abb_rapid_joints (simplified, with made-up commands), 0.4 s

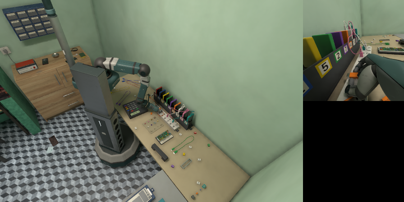R joints 76 86 107 -72 61, 210 -465 32, 63 -38 -67, -51 -86 0, 10, tips 18 29 107, 17 66 108, 6 43 76. Torso joints 806. Base. Camera -798 -754 1249, 64 24 -73, 37 -93 1
MoveAbsJ [76.5,86.5,107.5,-71.7,61.2], v10, fine, tool0;
g_MoveTo 10.5;
Set_thumb [17.8,28.8,106.7];
Set_index [17.4,66.0,107.9];
Set_middle [5.7,42.6,75.8];
Set_torso [806.2];
Set_base [0.0,0.0,0.0];

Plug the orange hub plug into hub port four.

MoveAbsJ [76.7,86.8,107.3,-71.9,61.4], v10, fine, tool0;
g_MoveTo 10.9;
Set_thumb [17.6,28.3,106.7];
Set_index [17.4,64.4,107.8];
Set_middle [5.5,44.3,78.8];
